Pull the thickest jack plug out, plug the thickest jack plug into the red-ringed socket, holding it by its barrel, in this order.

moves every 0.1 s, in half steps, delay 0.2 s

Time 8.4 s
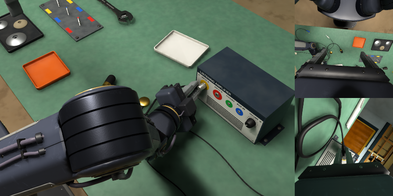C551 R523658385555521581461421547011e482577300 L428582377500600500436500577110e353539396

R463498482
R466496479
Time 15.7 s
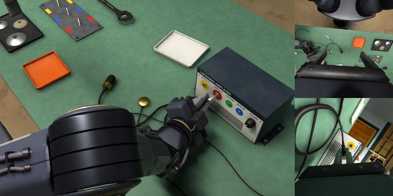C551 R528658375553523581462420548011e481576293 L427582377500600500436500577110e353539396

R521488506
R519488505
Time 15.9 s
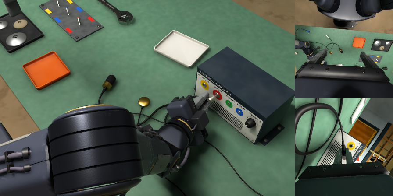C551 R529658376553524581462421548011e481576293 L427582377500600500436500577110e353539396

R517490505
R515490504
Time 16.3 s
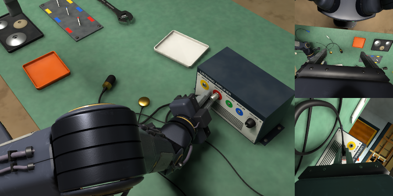C551 R530658377553523581462421547011e482576293 L427582377500600500436500577110e353539396

R502494501
R494498500
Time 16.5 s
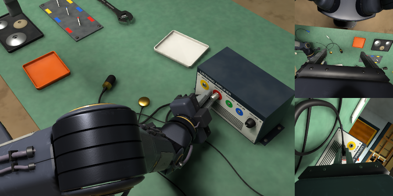C551 R530658377554523581462421548011e482576294 L427582377500600500436500577110e353539396

R492500500
hold
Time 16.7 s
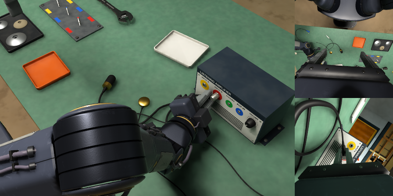C551 R530658377555522581462421547011e482577294 L428582377500600500436500577110e353539396

hold
hold
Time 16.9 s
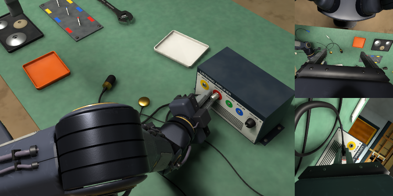C551 R530658377555522581462421547011e482577294 L428582377500600500436500577110e353539396

R498498499
hold
hold
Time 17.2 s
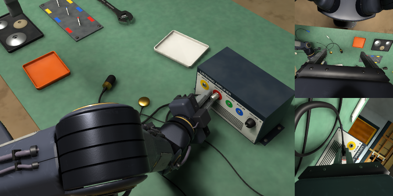C551 R530658377555521581462421547011e482577294 L428582377500600500436500577110e353539396

hold
R496498501500500500510
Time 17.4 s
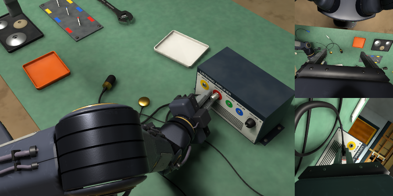C551 R530658377555522581462421547011e482577294 L428582377500600500436500577110e353539396

R496498501500500500508
hold
hold
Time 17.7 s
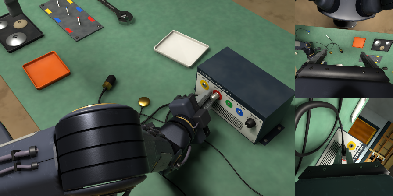C551 R530658377555522581462421547011e482577294 L428582377500600500436500577110e353539396

R496498499500500500508
R490496491
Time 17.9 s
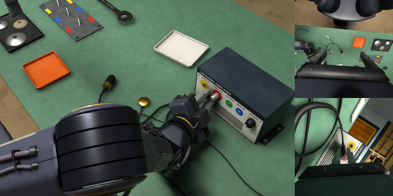C551 R530658377555522581462421547019e482577294 L428582377500600500436500577110e353539396

R481492478
R470486463
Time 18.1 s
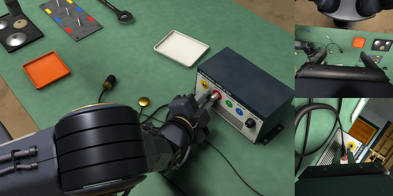C551 R529657376555522581462420547028e482576294 L428582377500600500436500577110e353539396

R461478452
R453464442
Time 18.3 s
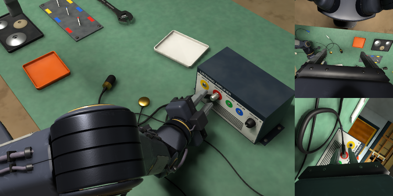C551 R527656373555522581462420547028e480574291 L428582377500600500436500577110e353539396

R450450437
R455442445
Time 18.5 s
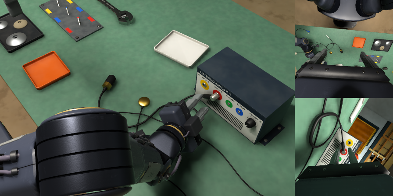C551 R521652365555522581462421547028e476570287 L428582377500600500436500577110e353539396

R462440457
R476456475
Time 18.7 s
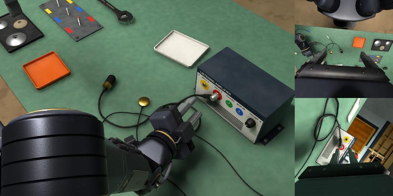C551 R517646359555522581462420547028e470564283 L428582377500600500436500577110e353539396

hold
R498496501
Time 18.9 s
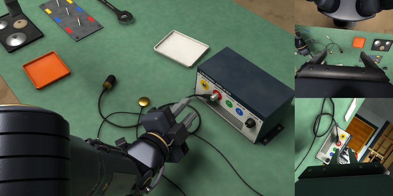C551 R515642357555522581462421547028e464559281 L427582377500600500436500577110e353539396

hold
hold
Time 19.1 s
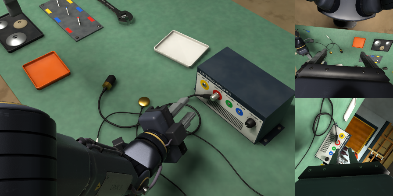C551 R515642357555522581462420547028e464559281 L428582377500600500436500577110e353539396

hold
hold
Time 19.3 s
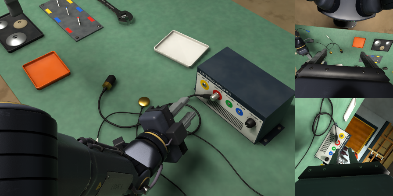C551 R515642357555522581462420547028e464559281 L428582377500600500436500577110e353539396

hold
hold
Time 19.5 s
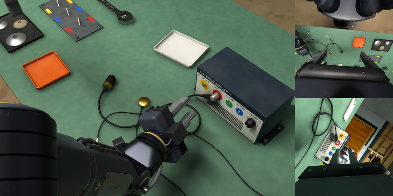C551 R515642357555522581462420547028e464559281 L428582377500600500436500577110e353539396

hold
hold
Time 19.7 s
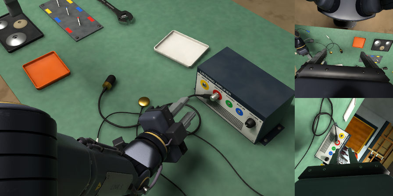C551 R515642357555522581462420547028e464559281 L428582377500600500436500577110e353539396

hold
hold
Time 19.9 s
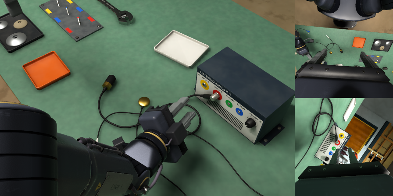C551 R515642357555522581462420547028e464559281 L428582377500600500436500577110e353539396

hold
hold
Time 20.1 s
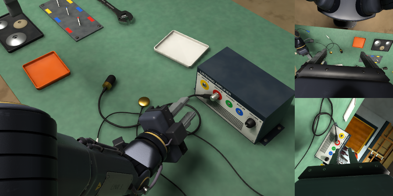C551 R515642357555522581462420547028e464559281 L428582377500600500436500577110e353539396

done
